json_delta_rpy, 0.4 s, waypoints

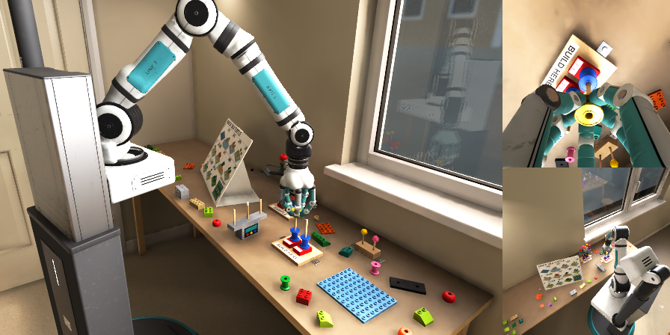R 417 -366 129, 1 -1 -100, 84 -54 1, 19, tips 0 -14 146, 17 -5 146, 12 16 146, -11 15 147, -14 -4 146. Base. Camera -373 -870 619, 71 62 -35, 66 -75 1

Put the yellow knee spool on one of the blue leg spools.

{"arm": {"position": {"x": 0.0, "y": -0.2, "z": -39.5}, "grip": 0.03, "thumb": {"thumb_x": 0.0, "thumb_y": 13.4, "thumb_z": -7.7}, "index": {"index_x": -21.0, "index_y": 6.0, "index_z": -13.0}, "middle": {"middle_x": -13.8, "middle_y": -16.2, "middle_z": -13.0}, "ring": {"ring_x": 16.0, "ring_y": -19.0, "ring_z": -16.0}, "little": {"little_x": 17.0, "little_y": 7.0, "little_z": -11.0}}, "base": {"forward": 0.0, "left": -0.7, "turn_left": 0.0}}
